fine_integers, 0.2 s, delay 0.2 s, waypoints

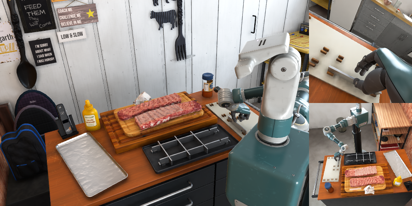R 381 -537 56, 14 -16 -98, -47 -88 8, 12, tips 15 33 124, 23 61 126, 6 60 126, -10 40 66, -21 39 60. Base. Camera -113 578 826, 61 -63 -48, -74 -67 -8
38146,-53723,5634,29209,-7202,2574,1224,1496,3314,12394,2337,6052,12559,586,6024,12551,-975,3980,6599,-2106,3880,5973,0,0,0

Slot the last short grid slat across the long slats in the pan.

38180,-53758,5442,29182,-7213,2617,1206,1421,3301,12399,2336,6057,12558,584,6029,12548,-979,3978,6585,-2081,3872,5978,12,10,-2
